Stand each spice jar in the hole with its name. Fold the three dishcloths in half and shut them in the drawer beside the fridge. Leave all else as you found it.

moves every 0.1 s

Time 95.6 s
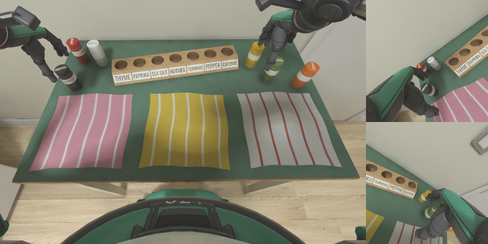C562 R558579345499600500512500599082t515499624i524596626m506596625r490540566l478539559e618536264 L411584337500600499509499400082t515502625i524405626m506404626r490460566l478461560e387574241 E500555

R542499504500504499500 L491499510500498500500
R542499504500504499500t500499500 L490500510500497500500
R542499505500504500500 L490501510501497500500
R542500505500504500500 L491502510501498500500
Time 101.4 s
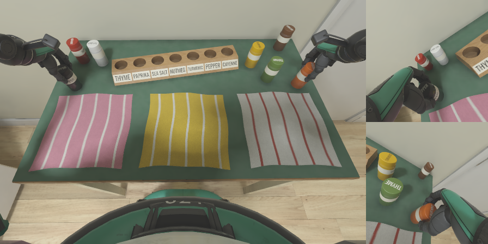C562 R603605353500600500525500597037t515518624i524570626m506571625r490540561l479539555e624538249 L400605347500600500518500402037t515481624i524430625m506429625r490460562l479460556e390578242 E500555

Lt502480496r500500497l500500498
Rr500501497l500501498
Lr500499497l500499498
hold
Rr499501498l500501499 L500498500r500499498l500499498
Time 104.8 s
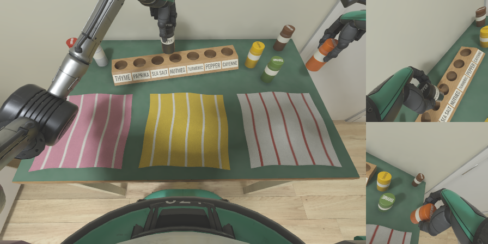C562 R603583353500600500525500597037t515518624i524570625m506570625r490543556l478542551e625533247 L488584371500600499472499404037t515481624i524430625m506429625r490457556l478458551e430570288 E500555

R499490501 L542500512501506500500e520481515
R498491502 L541500512501506499500e525483513
R497492502500499500500 L542501512501506499500e531485510
R497492502 L542502512501506499500e533484509
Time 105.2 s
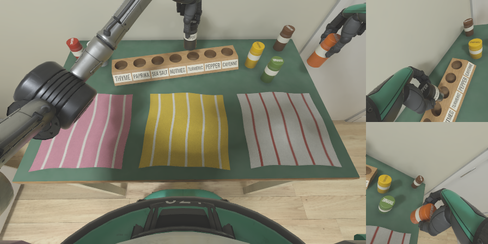C562 R602580354500600500524500597037t515518624i524570625m506570625r490543556l478542551e625533248 L506585377500600499464499407037t515481624i524430625m506429625r490457556l478458551e442562294 E500555

R497492503500499500500 L542502512501506500500e531479509
R497493503e499497504 L537506510501505500500e524477508
R497493503500499500500 L529512508501503499500e518480506
R496493503500499500500 L521516505500502499500e513485503
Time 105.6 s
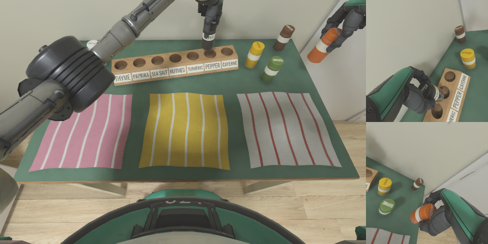C562 R601577355500600500523500597037t515518624i524570625m506570625r490543556l478542551e624532250 L521589381499600500457499409037t515481624i524430625m506429625r490457556l478458551e453553297 E500555

R497496501500499500500 L514516503e509490501
R498497501 L507511502501501499500e504496501
hold
hold
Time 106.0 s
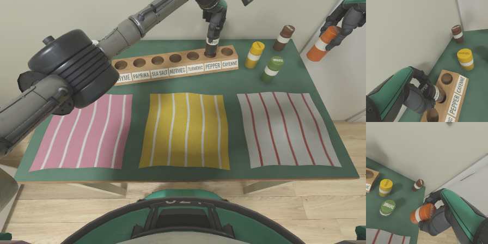C562 R600576356500600500522500597037t515518624i524570625m506570625r490543556l478542551e624532251 L524593382500600500456500410037t515481624i524430625m506429625r490457556l478458551e456550297 E500555

R500499499
Rt503520496i498490498
hold
hold
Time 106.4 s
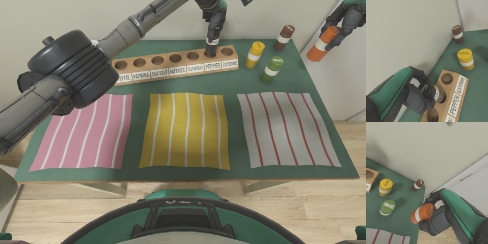C562 R600576356500600500522500597037t516518624i524570626m506570625r490543556l478542551e624532251 L524593382500600500456500410037t515481624i524430625m506429625r490457556l478458551e456550297 E500555

L500502499m500509498
L500504499
L500505499e499498502
L500505499e498496502
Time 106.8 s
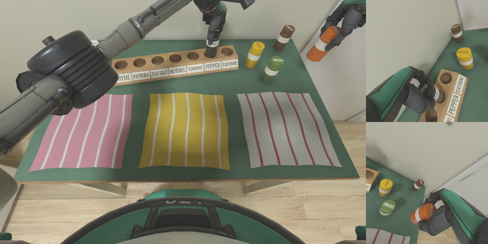C562 R600576356500600500522500597037t516518624i523570626m506570625r490543556l478542551e624532251 L524595381500600500456500410037t515481624i524430625m506429626r490457556l478458551e456550297 E500555

L500504500e498497501
L500504499e499498501
L499505499e499499501
L499504500e499499501
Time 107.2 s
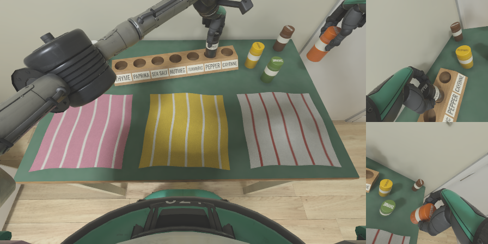C562 R600576356500600500522500597037t516518624i523570626m506570625r490543556l478542551e624532251 L524598381500600500456500410037t515481624i524430625m506429626r490457556l478458551e455550298 E500555

L500505500e500499501
L500505500e500499501
L500504500t503479495m500510497e500498501
Rt500520496 L500504499e500498501
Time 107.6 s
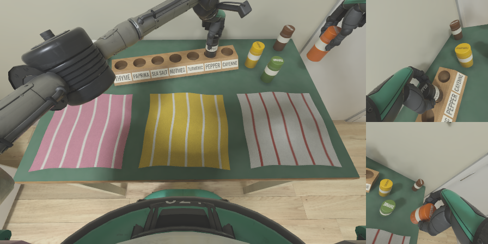C562 R600576356500600500522500597037t516518624i523570626m506570625r490543556l478542551e624532251 L524600381500600500456500410037t515481624i524430625m507429626r490457556l478458551e455549298 E500555

L499504499e500499502
L499505499e500499501
L500505500e501499500
L500504500e501498501
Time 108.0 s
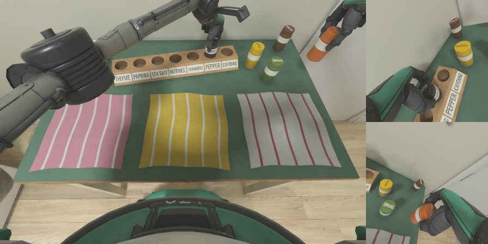C562 R600576356500600500522500597037t515518624i523570626m506570625r490543556l478542551e624532251 L524602382500600500456500410037t516481624i524430625m507429626r490457556l478458551e455549298 E500555

L500505499e500499501
L500505499e500499501
L500505499e501499501
L499499500e500501500
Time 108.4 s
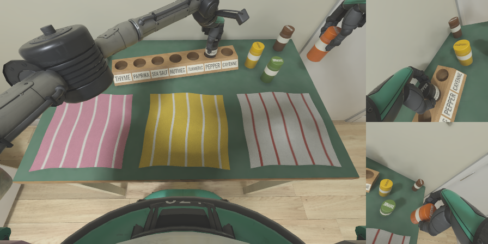C562 R600576356500600500522500597037t515518624i523570626m506570625r490543556l478542551e624532251 L524604382500600500456500410037t516481624i524429625m507429626r490457556l478458551e455548299 E500555

hold
hold
hold
hold
hold
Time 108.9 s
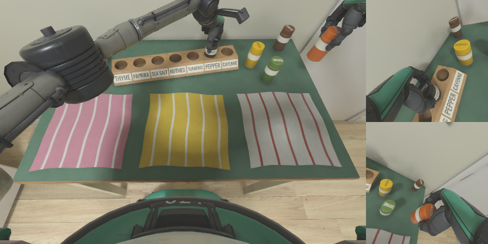C562 R600576356500600500522500597037t515518624i523570626m506570625r490543556l478542551e624532251 L524603381500600500456500410037t516481624i524429625m507429626r490457556l478458551e455548298 E500555

Lt500485497i499508498m500507498
Lt500496500i500502500m500502500
Lt500501500i500499500m500499500
Lt500501500i500498500m500499500
Lt500501500i500498500m500498500
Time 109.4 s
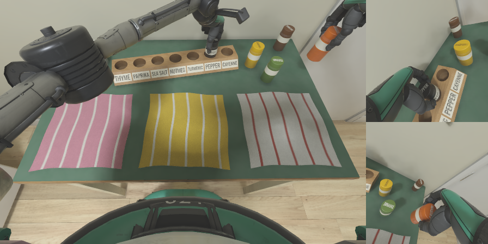C562 R600576356500600500522500597037t515518624i523570626m506570625r490543556l478542551e624532251 L524603381500600500456500410041t516483624i524427625m507428626r490457556l478458551e455548298 E500555

Lt500502500i500498500m500498500
Lt500506500i500493500m500491500r500501502l500501501
Lt499511500i500488500m500487499r500501504l500502503
Lt499514500i500484500m500484499l501502506
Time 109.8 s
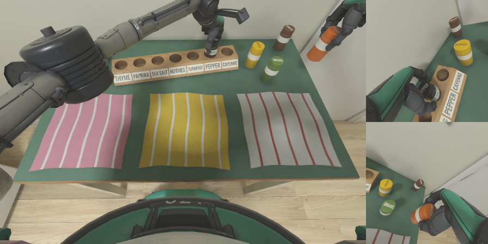C562 R600576356500600500522500597037t515518624i523570626m506570625r490543556l478542551e624532251 L524603381500600500456500410058t516491624i524418626m507417626r490458558l478459553e455548298 E500555

Lt499512500i499486500m500487499r500501506l501501503
Lt500507500l501502503
Lr500500503l501501503
Li500499500r500500502
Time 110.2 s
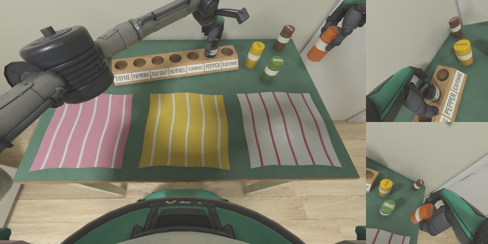C562 R600576356500600500522500597037t515518624i523570626m506570625r490543556l478542551e624532251 L524603381500600500456500410078t515500624i523407626m507407625r490459563l479461558e455548298 E500555

Lr500500502
Ll500500502
Lr500500501l500500501
Lr500501501
R499499500 L500498500t500502500i500497500m500497500
R495499502500499500500 L500491499
R490499505 L500482499e496489503
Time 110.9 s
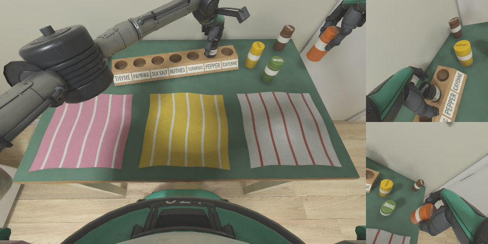C562 R599576356500600500522500598037t515518624i523570626m506570625r490543556l478542551e624533251 L524602381500600500456500410082t515502624i524405626m507405625r490460566l479461559e454548299 E500555

R485499507500498500500 L499473500
R481500509500497500500 L497469500500499500500
R478500511500496500500 L491470498499498500500
R475499512500496500500 L482474498499497500500
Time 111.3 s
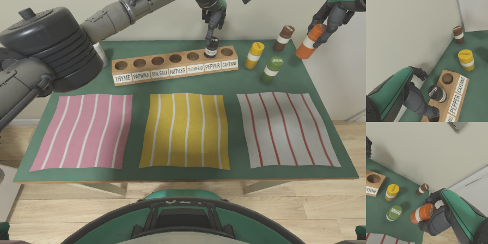C562 R592577360500600500518500598037t515518624i523570626m506570625r490543556l478542551e621534257 L523590381500600500458500409083t515502624i524404626m507404625r490460566l479461559e451542300 E500555

R475499512501497500500 L470483497500496500500
R475499512501497500500 L461491496500494500500
R475499512500496500500 L458494496499493500500
R475499512500496500500 L458495496499493500500e463499496
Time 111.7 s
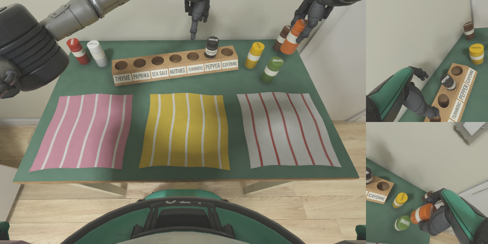C562 R581577365500600500513500599037t515518624i523570626m506570625r490543556l478542551e618536265 L508584380500600500465500406083t515502624i524404626m507404625r490460566l479461559e436542300 E500555

R476499512500496500500 L458496496500494500500e463498495
R476499512500496500500 L457496496500494501500
R476500512501497500500 L457496496499493500500
R475499512501497500500 L457496496499493500500
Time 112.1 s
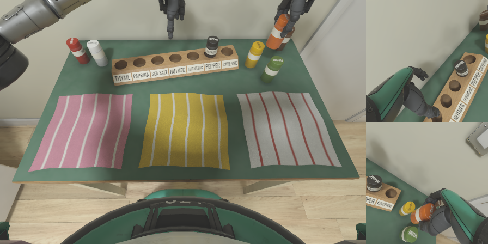C562 R570577371500600500507500600037t515518624i523570626m506570625r490543556l478542551e613537273 L489582378500600501475501403083t515502624i524404626m507404625r490460566l479461559e420542297 E500555

R476499512500496500500 L457496496499493500500
R476499512500496500500 L458496496499493500500
R475500512501496500500 L458499498499493500500e474497487
R475500512501496500500 L458501500500493501500e476497487
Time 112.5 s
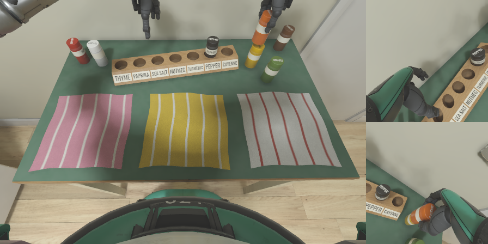C562 R559577376500600500501500600037t515518624i523570626m506570625r490543556l478542551e606538280 L470581376500600500485500401083t515502624i524404626m507404625r490460566l479461559e408542291 E500555

R476499512500497500500 L457502500500493501500e478498487
R476499512500497500500 L457503500500493500500
R476500512501496500500 L457503501500494500500
R478502511501496500500 L458503501499494500500
